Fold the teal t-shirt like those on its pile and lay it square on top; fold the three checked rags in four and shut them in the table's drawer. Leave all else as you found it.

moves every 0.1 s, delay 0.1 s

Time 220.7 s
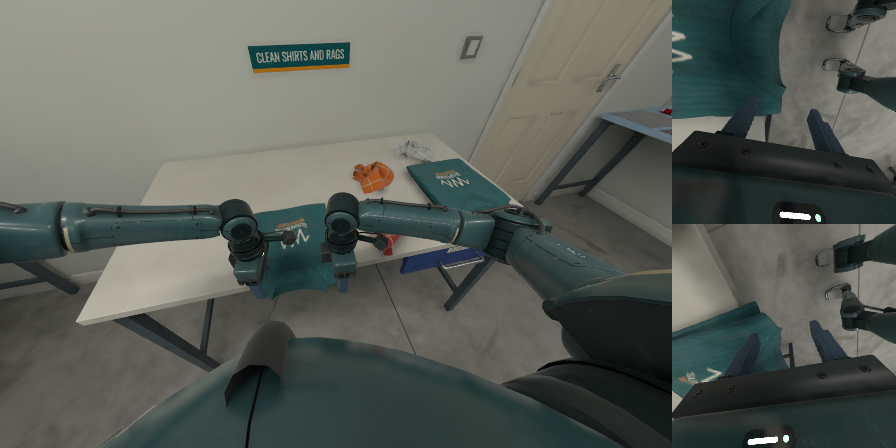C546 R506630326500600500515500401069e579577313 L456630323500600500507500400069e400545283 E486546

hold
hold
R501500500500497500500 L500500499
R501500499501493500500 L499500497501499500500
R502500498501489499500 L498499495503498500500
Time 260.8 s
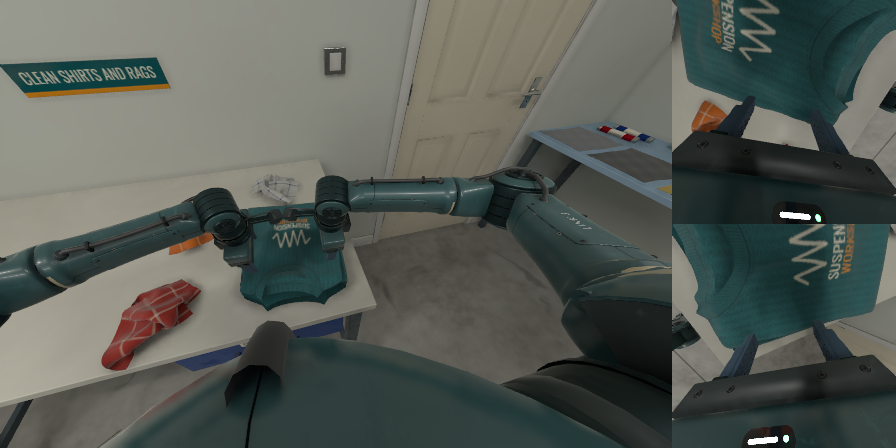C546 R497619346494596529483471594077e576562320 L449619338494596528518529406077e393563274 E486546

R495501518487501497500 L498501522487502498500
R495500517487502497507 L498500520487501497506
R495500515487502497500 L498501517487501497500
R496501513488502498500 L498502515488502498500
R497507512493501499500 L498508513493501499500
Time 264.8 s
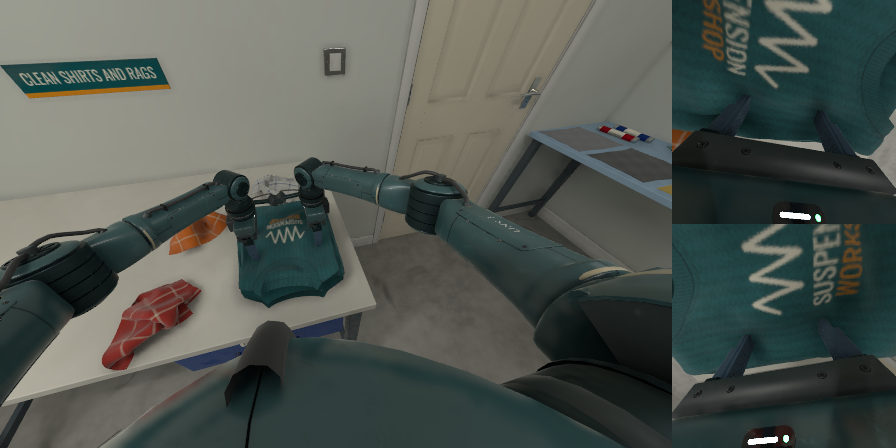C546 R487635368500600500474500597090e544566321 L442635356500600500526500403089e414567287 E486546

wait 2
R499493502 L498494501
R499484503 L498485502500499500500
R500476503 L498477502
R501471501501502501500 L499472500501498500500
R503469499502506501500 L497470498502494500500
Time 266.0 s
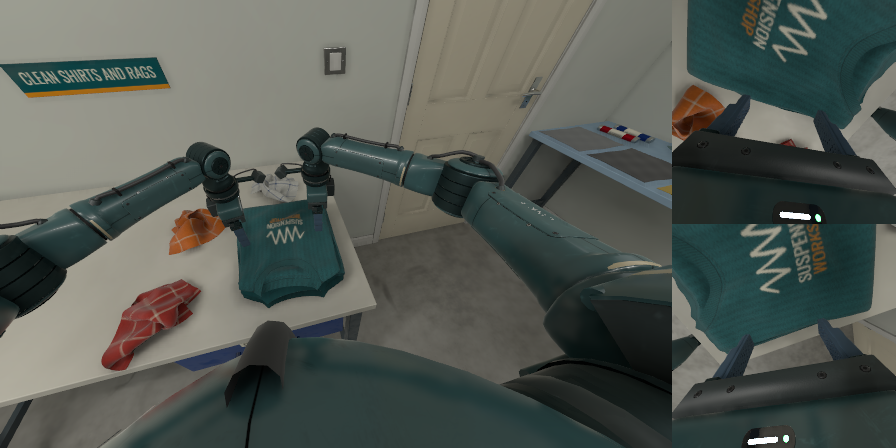C546 R491614365497600506492494599090e557558324 L438614352499600506543506410089e402560283 E486546

R530481475503514502500 L483481469504488500500e468492474
R534483472503514502500 L482483465504488500500
R537488470503512502500 L481487462504488500500
R536492469502511501500 L482491462503489499500
R530495474502509501500 L484495467502491499500
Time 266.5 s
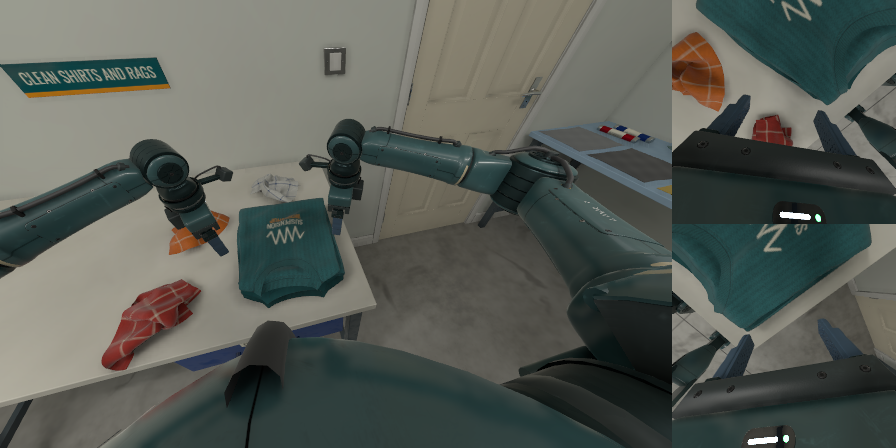C546 R505605354495599514515487598090e581555321 L430605337497599514561513422089e385557268 E486546

R523497480501507501500 L488497475501494500500
R513500489 L493500486500497500500
R505501496
hold
hold
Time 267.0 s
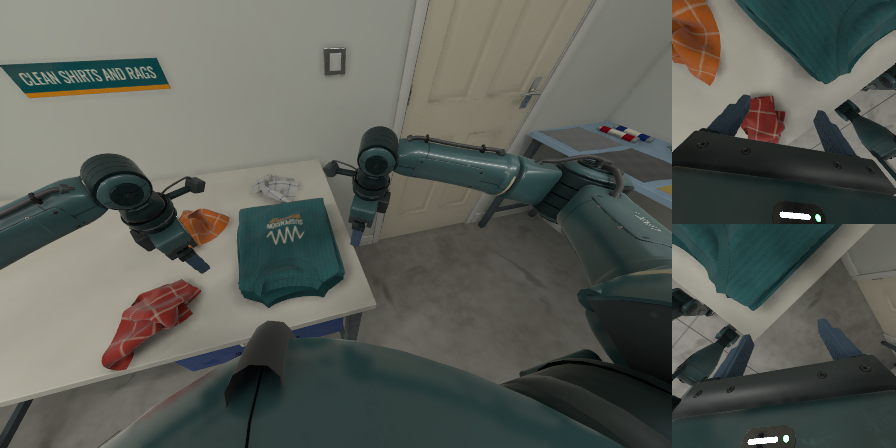C546 R517602344495598517527485595090e592555316 L424603324496598517570515430089e378557258 E486546

hold
B500501500
B500503500
B500506500
B501508500
B501510500
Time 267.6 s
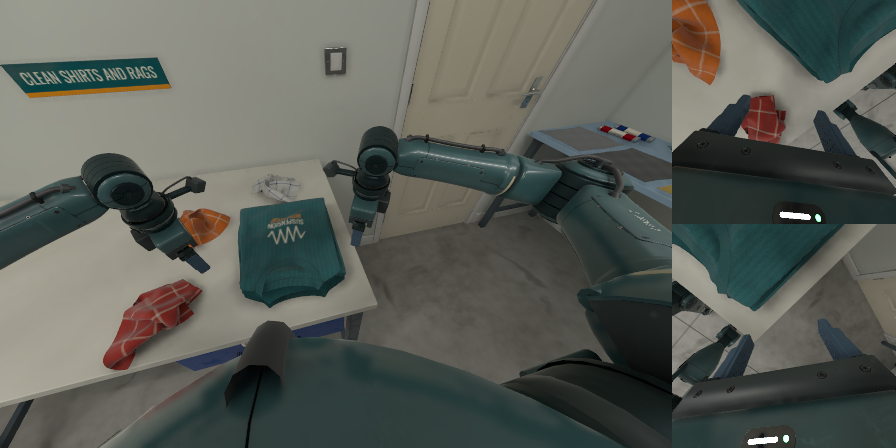C546 R517603343496599517527485595090e592555316 L424603324496599517570515430089e378557258 E486546

B501512500
B500515500
B501517500
B501519500
L500500500 B501521500
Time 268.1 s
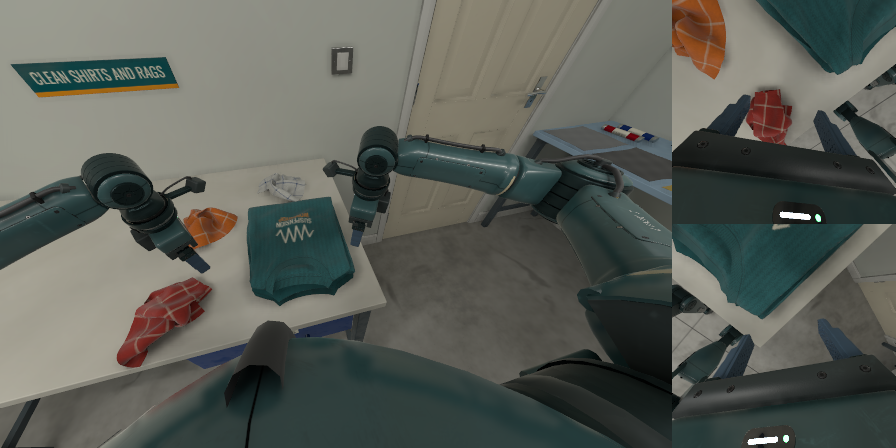C546 R517603344496598517527485595090e592555316 L424603325496598517570515430089e379557258 E486546

B501523500
B502525500
B502527500
B501528500
B501530500
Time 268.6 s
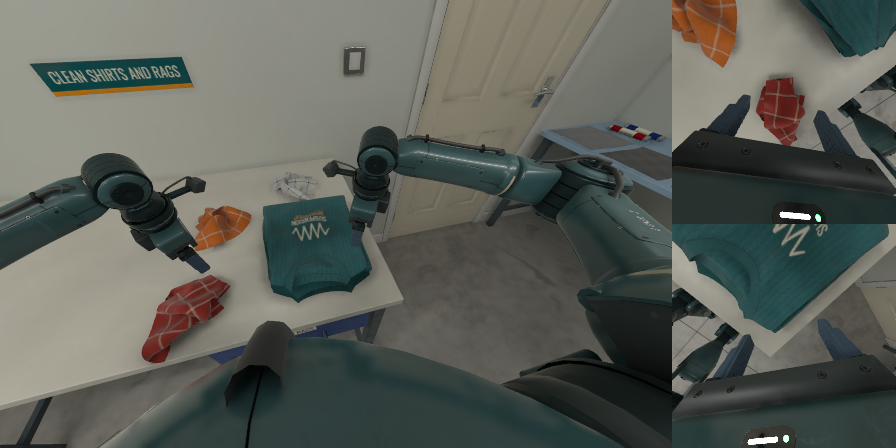C546 R517603343496598517527485595090e592555316 L424603324496599517570515430089e378557258 E486546

B502532500
B502533500
B502534501
B502536501
B502537500
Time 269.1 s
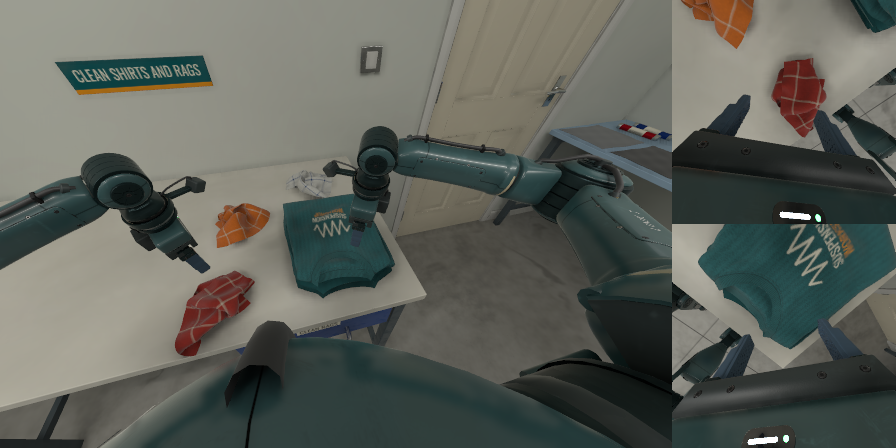C546 R517603343496599517527485595090e590555315 L424603324496599517570515430089e377557257 E486546

B502538500
B502539500
B502539500
B502540500
B502540500
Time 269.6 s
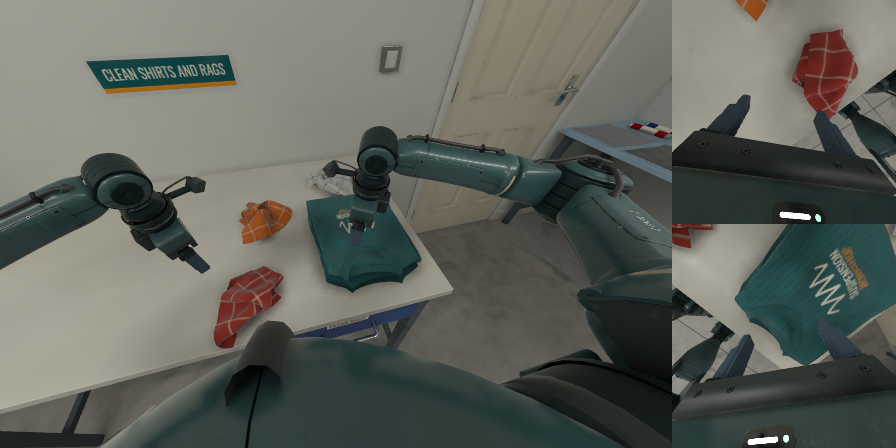C546 R517603343496598517527485595090e592555316 L424603324496599517570515430089e379557258 E486546

B502541500
B502541500
B503542500
B503541500
B502541500
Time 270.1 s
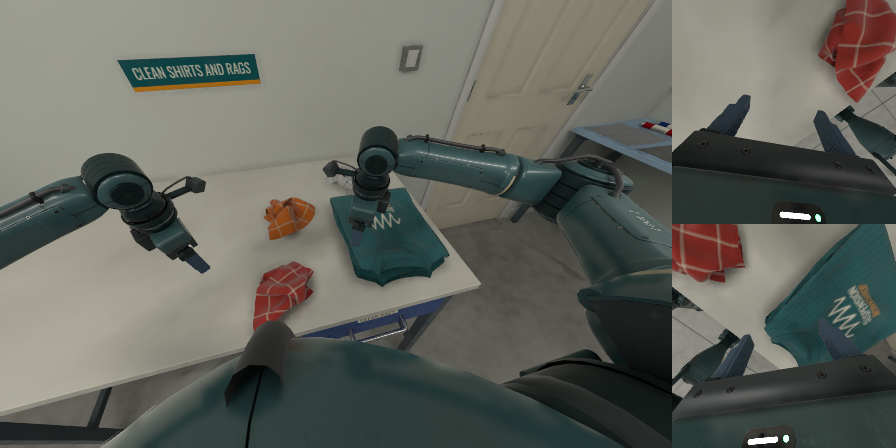C546 R517603343496598517527485595090e592555316 L424603324496599517570515430089e379557258 E486546

B502541500
B502541500
B502540501
B502539501
B502538500
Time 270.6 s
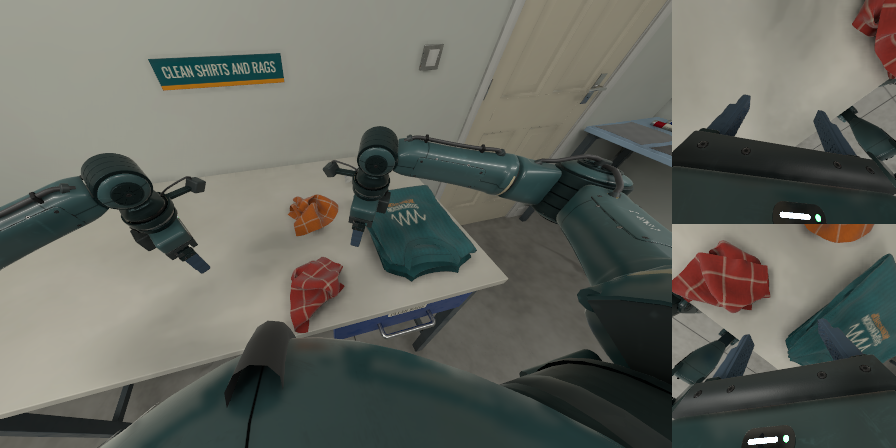C546 R517603343496599517527485595090e592555316 L424603324496599517570515430089e379557258 E486546

B502537500
B502536500
B502535500
B502534500
B502533500
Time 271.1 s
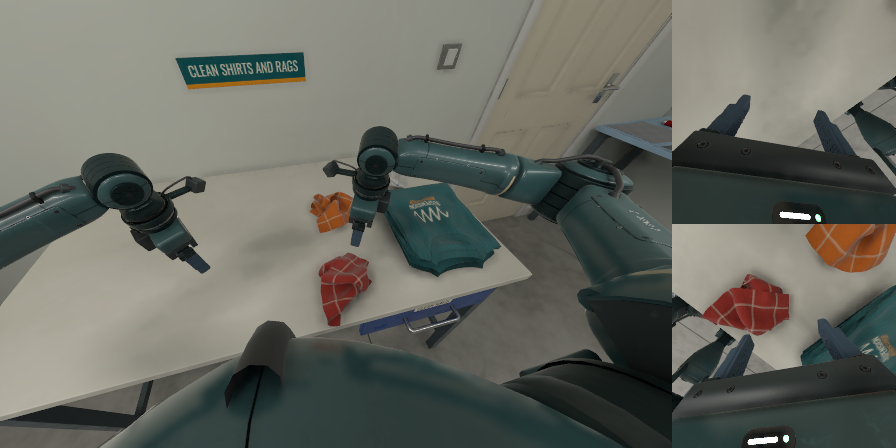C546 R517603343496598517527485595090e592555316 L424603324496599517570515430089e379557258 E486546

B502532500
B502530500
B501528500
B501526500
B501524500
